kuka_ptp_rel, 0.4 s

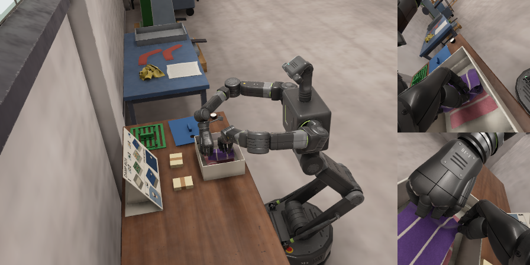R joints 94 26 -97 77 122 -59 -55, 518 -31 93, 0 0 -100, -8 100 0, 0, tips 16 38 125, 21 51 126, 4 49 126, -13 47 122, -28 49 109. L joints 113 21 -120 104 116 -28 -19, 411 -41 93, 0 0 -100, -8 100 0, 0, tips 15 -37 125, 22 -52 126, 4 -52 126, -13 -48 122, -27 -49 109. Torso joints 265. Base. Camera 616 1531 1356, -2 -82 -58, -99 8 -7

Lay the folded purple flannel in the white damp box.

R: PTP_REL {A1 -3.01, A2 -3.47, A3 -2.34, A4 -1.98, A5 -0.93, A6 4.43, A7 -0.59}
L: PTP_REL {A1 -3.51, A2 2.31, A3 -3.29, A4 1.11, A5 -3.89, A6 3.56, A7 -1.31}
